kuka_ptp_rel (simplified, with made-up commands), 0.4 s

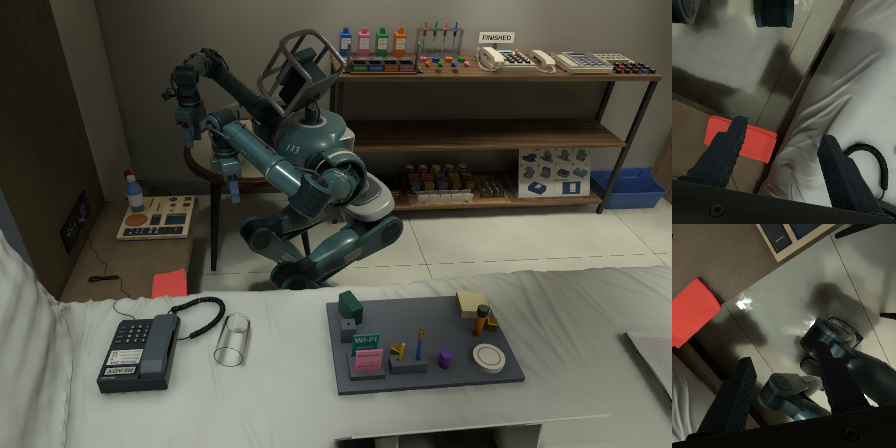R joints 138 43 -104 108 128 -98 -75, 362 -170 813, 1 0 -100, -66 -75 -1, 50. L joints 121 43 -84 107 123 -110 -119, 357 170 807, -6 1 -100, 17 98 0, 60. Torso joints 14. Base. Camera 717 1298 1547, -43 -69 -59, -87 50 4

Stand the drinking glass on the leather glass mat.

R: PTP_REL {A1 0.09, A2 0.08, A3 0.03, A4 0.11, A5 0.03, A6 -0.01, A7 0.05}
L: PTP_REL {A1 0.08, A2 -0.01, A3 0.04, A4 0.08, A5 0.06, A6 -0.01, A7 0.10}
SET_base({forward 24.0, left -0.6, turn_left 10.43})
